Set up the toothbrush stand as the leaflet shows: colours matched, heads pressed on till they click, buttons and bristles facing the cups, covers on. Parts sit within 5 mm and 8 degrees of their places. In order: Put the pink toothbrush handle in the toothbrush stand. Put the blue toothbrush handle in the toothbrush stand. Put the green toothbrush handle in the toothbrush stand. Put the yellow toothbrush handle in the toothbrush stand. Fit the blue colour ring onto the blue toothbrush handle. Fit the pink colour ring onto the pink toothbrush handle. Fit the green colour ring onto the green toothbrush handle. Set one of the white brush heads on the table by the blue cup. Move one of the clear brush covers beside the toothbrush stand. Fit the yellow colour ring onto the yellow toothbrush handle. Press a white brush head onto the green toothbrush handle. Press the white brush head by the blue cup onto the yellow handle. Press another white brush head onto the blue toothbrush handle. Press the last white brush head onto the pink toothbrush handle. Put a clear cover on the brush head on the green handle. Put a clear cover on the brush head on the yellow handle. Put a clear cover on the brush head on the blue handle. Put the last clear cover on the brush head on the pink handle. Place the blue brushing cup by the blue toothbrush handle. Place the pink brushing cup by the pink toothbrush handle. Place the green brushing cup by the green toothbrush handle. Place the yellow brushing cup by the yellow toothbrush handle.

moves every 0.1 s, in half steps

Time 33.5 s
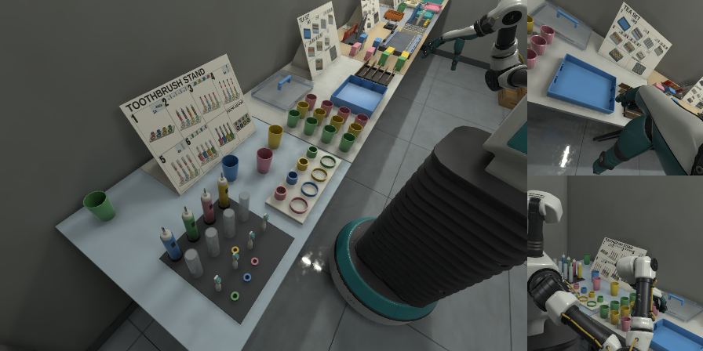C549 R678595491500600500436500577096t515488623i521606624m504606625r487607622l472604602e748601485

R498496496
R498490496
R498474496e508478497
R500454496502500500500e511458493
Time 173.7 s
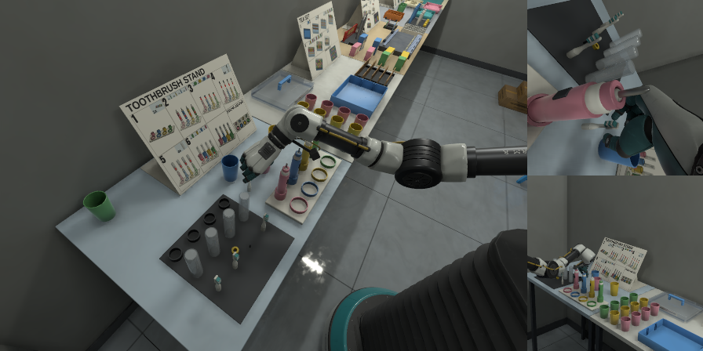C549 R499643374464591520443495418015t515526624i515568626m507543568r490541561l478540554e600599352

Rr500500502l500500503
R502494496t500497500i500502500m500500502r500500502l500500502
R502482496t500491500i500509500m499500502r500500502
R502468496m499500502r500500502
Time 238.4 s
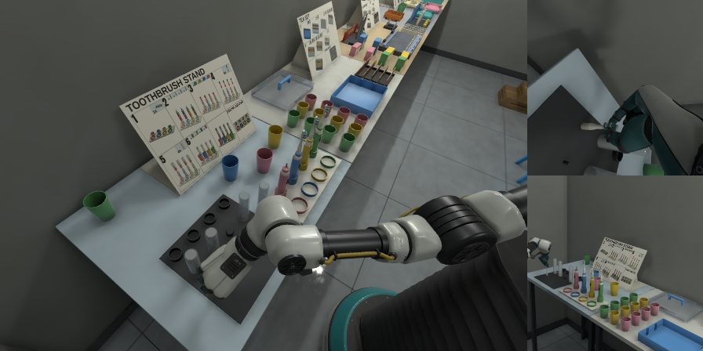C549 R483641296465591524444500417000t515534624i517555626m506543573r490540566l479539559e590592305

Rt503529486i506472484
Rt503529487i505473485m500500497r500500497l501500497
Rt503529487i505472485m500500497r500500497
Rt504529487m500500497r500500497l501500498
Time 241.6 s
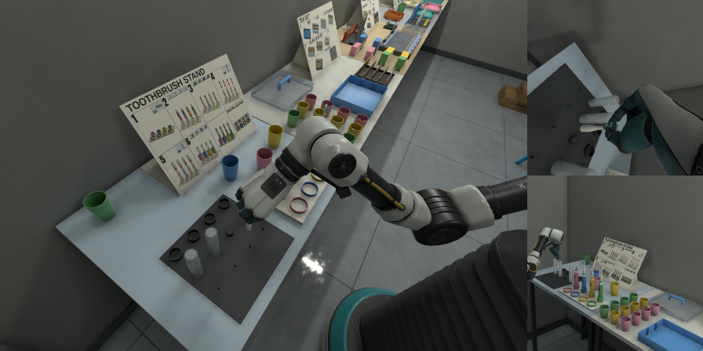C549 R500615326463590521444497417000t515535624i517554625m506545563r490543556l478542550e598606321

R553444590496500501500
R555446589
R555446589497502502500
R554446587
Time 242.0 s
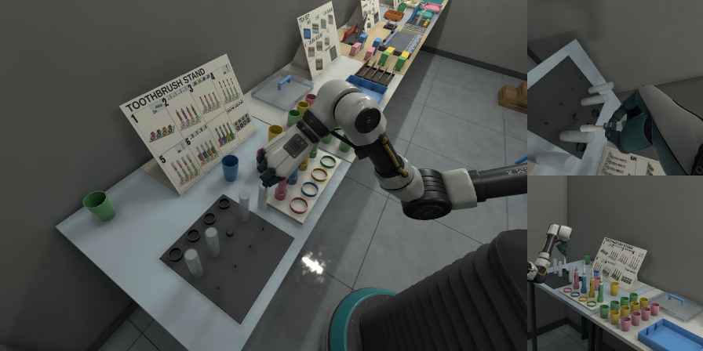C549 R510606343462590520444494418000t515535624i517554625m506545563r490543556l478542550e601608338

R553446590
R554452587497500500500
R551462584
R546476573496500501500
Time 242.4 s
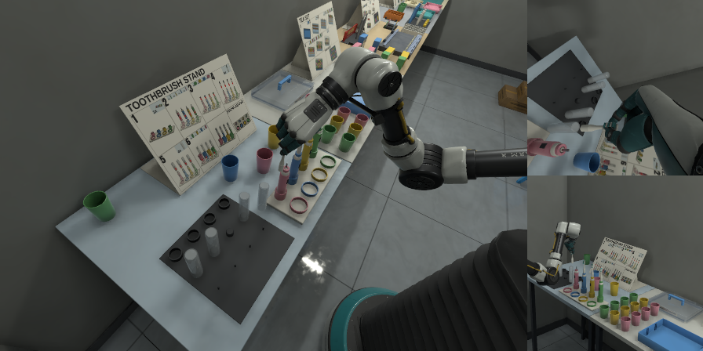C549 R520597360462590519443493418000t515535624i517554625m506545563r490543556l478542550e609605359

R531498549
R519516526
R508516507
hold
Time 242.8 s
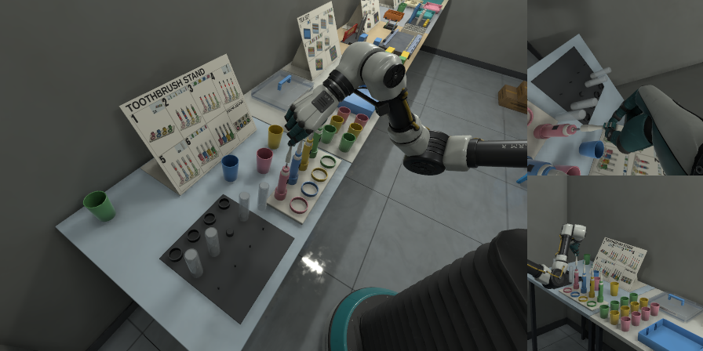C549 R524599367461591517443491418000t515535624i517554625m506545563r490543556l478542550e616604368

hold
Rt506529487i505473486
hold
R502498499502500499500
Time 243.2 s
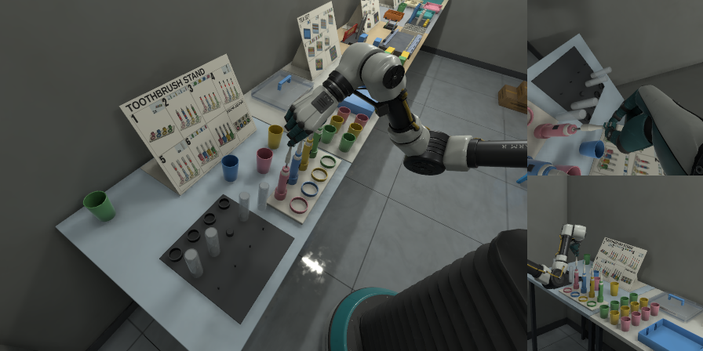C549 R524599367461591517443491418000t516535624i517555625m506545563r490543556l478542550e616604368

R500500497503500498500
R499502496505500496500
R501502494
R502502496
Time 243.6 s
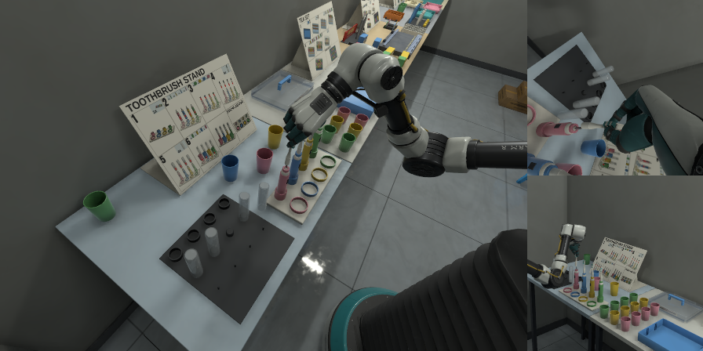C549 R524600367463591519443494418000t518536624i516555625m506545563r490543556l478542550e614604366

R503502498
R502504499
R502504499
R502506499
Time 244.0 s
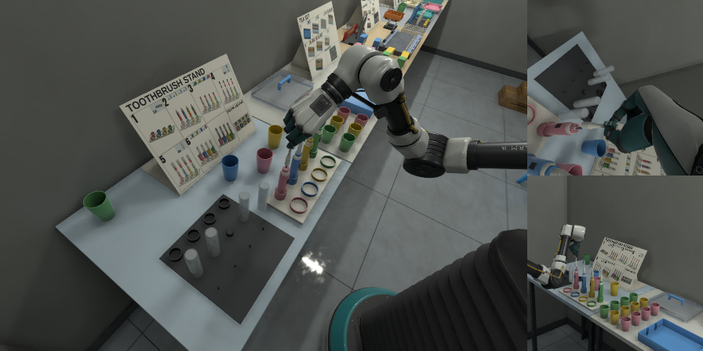C549 R524601367463591519443494418000t518536624i516555625m506545563r490543556l478542550e615605366

R502496499
Rt502528487i506472485
R502496499
hold
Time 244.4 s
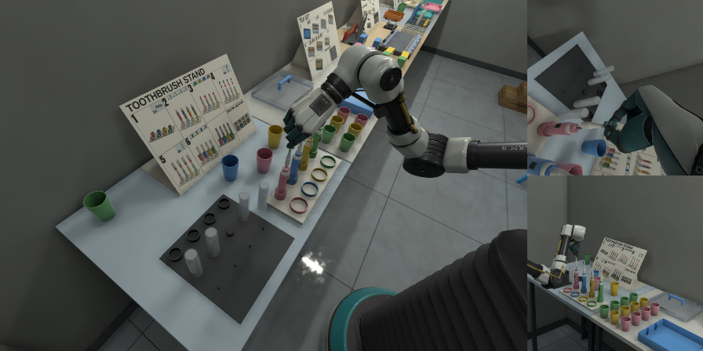C549 R524600367463591519443494418000t517536624i516555625m506545563r490543556l478542550e615605366

hold
hold
R502492499
R502488499
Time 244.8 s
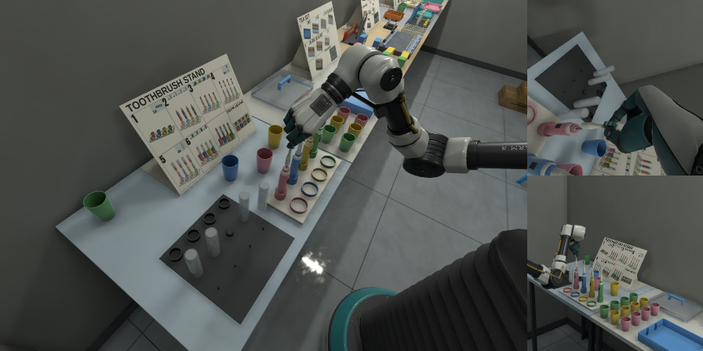C549 R524600367463591519443494418000t517536624i516555625m506545563r490543556l478542550e615605366

hold
R502492496
hold
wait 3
R500496497
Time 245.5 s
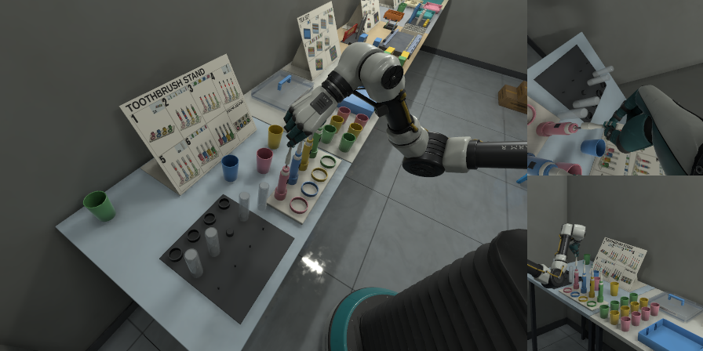C549 R524599367463591519443494418000t517536624i516555625m506545563r490543556l478542550e614604366

Rt501528487i506471485
hold
hold
R502498496503500500500
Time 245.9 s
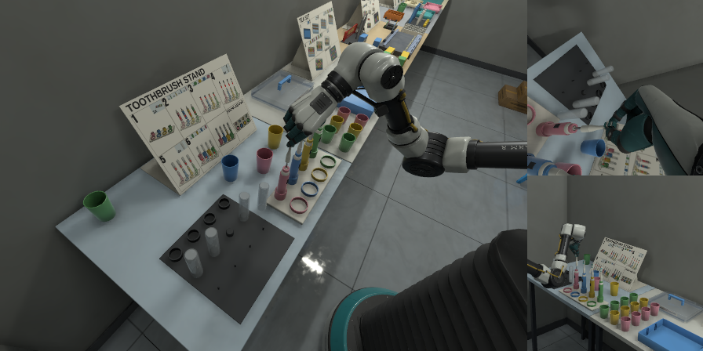C549 R524599367463591519443494418000t514536623i516555625m506545563r490543556l478542550e614604366

R502498496509500498500
R501500494510500497500
R501500494
R500502497
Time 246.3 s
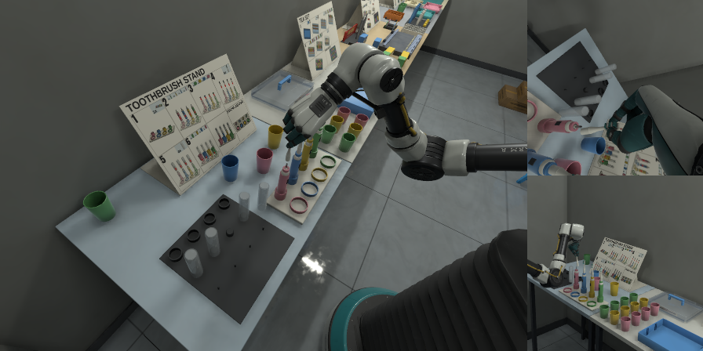C549 R524600367464590524443499418000t513536623i516555625m506545563r490543556l478542550e612605363

R503504500t506527488
R503504500
R503504498
R502502496
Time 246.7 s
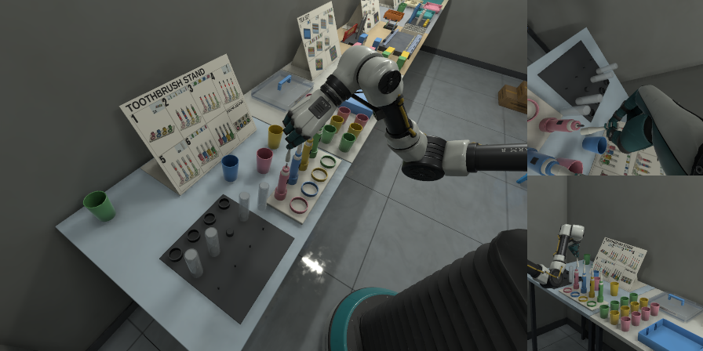C549 R524601367464590524443499418000t513536623i516555625m506545563r490543556l478542550e613605364

hold
Rt507527488
hold
hold
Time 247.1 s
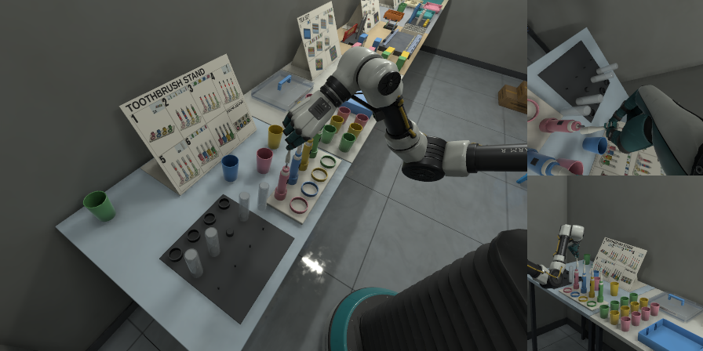C549 R524602367464590524443499418000t514536623i516555625m506545563r490543556l478542550e613606363

R502498499
R502504499
R500508497
R502510496
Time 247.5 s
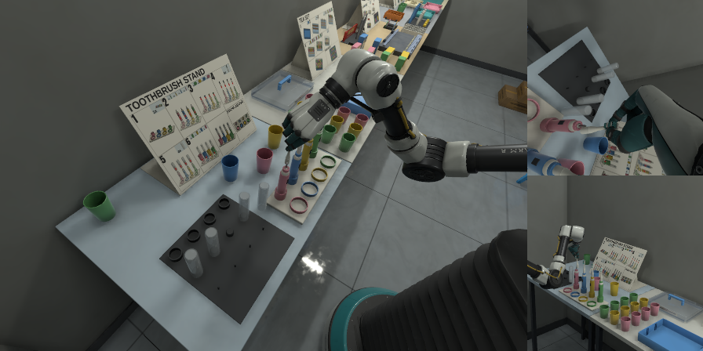C549 R524603367464590524443499418000t514536623i516555625m506545563r490543556l478542550e614606363

R502510496
R503510498
R503510498
R502510499
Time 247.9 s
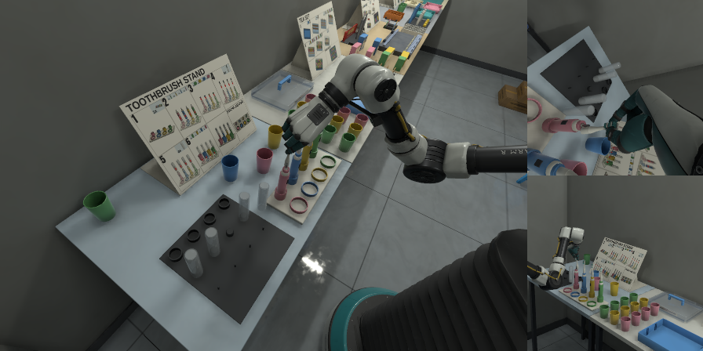C549 R524606367464590524443499418000t514536623i516555625m506545563r490543556l478542550e615607363

R502508499
R500510497
Rt508527488
hold
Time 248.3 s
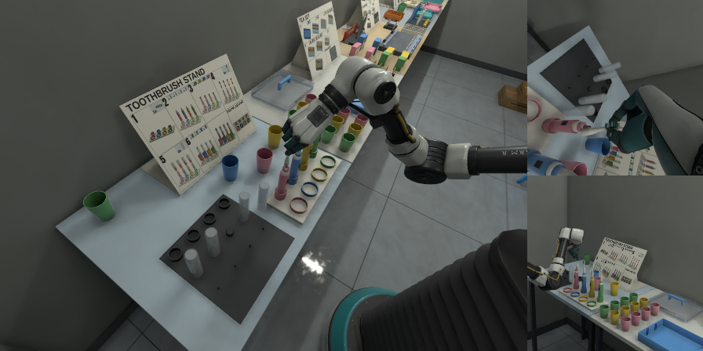C549 R524606367463590524443498418000t513536623i516555625m506545563r490543556l478542550e615608363

R502508499
hold
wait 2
R502512499
hold
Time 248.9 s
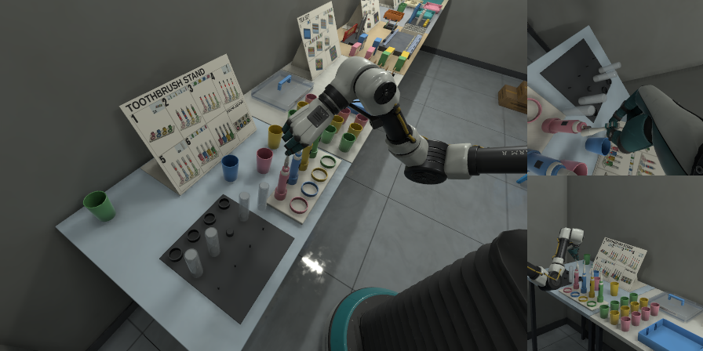C549 R524606367463590524443498418000t513536623i516555625m506545563r490543556l478542550e615608363

hold
Rt509527488
hold
hold
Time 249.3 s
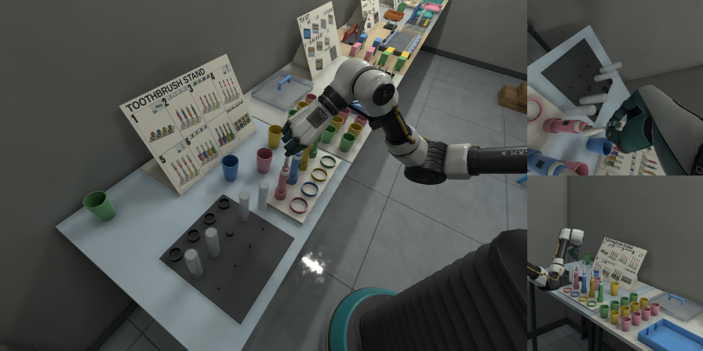C549 R524607367464590524443499418000t515536623i516555625m506545563r490543556l478542550e616608363

R502490499
R500474497
R500458497
R502452496
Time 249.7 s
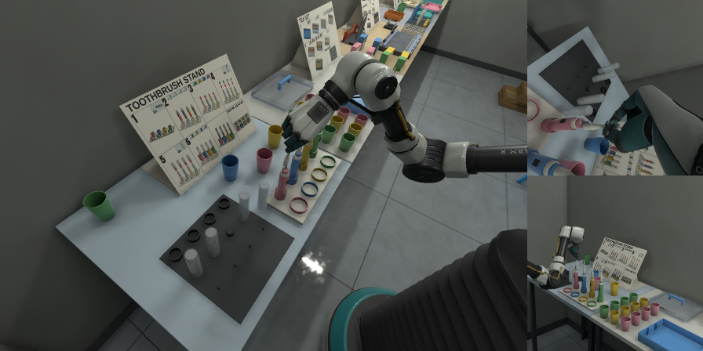C549 R524603367464590524443499418000t521536624i516555625m506545563r490543556l478542550e614607363

R505466496t501528487i506472485
R503482498
Rt498528487
R500496497
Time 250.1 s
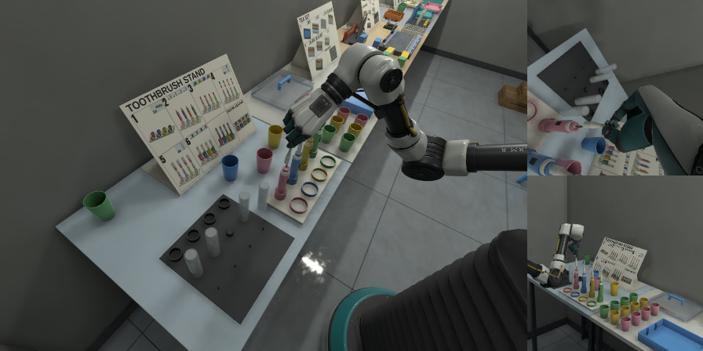C549 R524600367464590524443499418000t522536624i516555625m506545563r490543556l478542550e612605363

Rt497527488
hold
hold
R500498500501500492500
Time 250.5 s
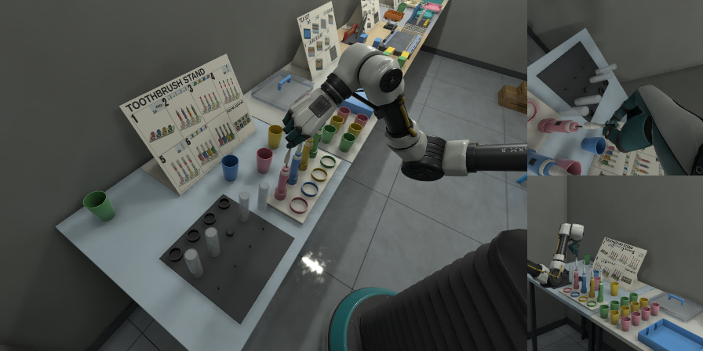C549 R524600367464590524443499418000t521536624i516555625m506545563r490543556l478542550e612605363

R497498502504500485500
R496496501504500485500t497527487i506471484
hold
hold
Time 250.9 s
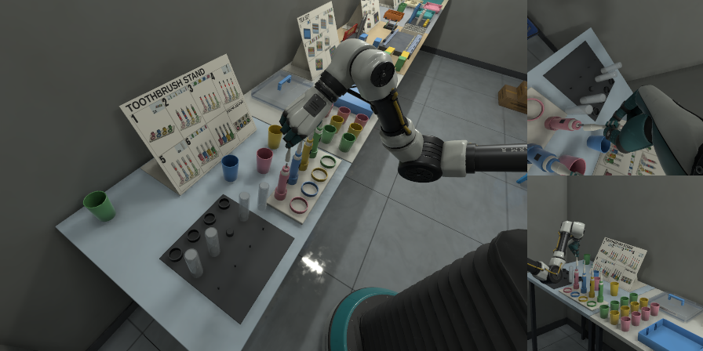C549 R523600367472593525443505418000t517535624i516555625m506545563r490543556l478542550e607602360

hold
hold
hold
R503496498492500503500t503523491i505475488
